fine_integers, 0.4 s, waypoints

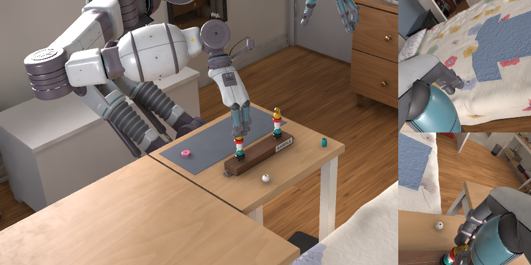R 653 -484 125, 1 3 -100, 66 -75 -1, 5, tips 22 44 153, 33 70 154, 9 70 154. L 744 -52 268, 0 0 -100, -100 0 0, 119, tips 22 14 152, 30 -130 154, 6 -130 154. Camera 1356 -1842 1058, -44 73 -52, 87 48 -7
65256,-48364,12511,-29215,-10982,-271,535,2187,4429,15255,3341,7001,15409,859,7006,15441,74416,-5155,26847,-22218,22201,7,11900,2152,1354,15194,2991,-12966,15358,582,-13018,15446

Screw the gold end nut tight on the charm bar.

65495,-48258,12563,-31342,-1086,-51,0,2273,5226,15011,3266,6686,15358,840,6592,15271,74432,-5122,26833,-22223,22203,-8,11900,2152,1354,15194,2991,-12966,15358,582,-13018,15446
